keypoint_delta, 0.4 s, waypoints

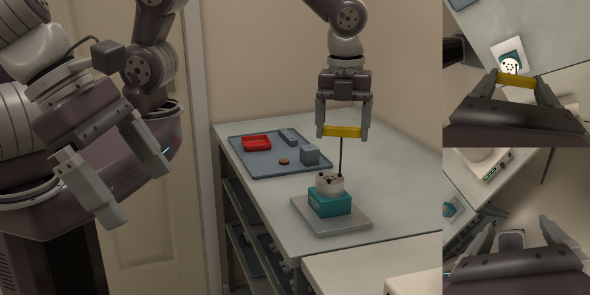R -109 223 433, 48 87 -10, -34 8 -94, 94. L 220 319 815, -1 100 0, 94 1 -33, 75. Base. Camera 503, -3 38 92, 100 7 0

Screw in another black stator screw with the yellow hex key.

R500500500 L502502499435499449566501549 B500500500
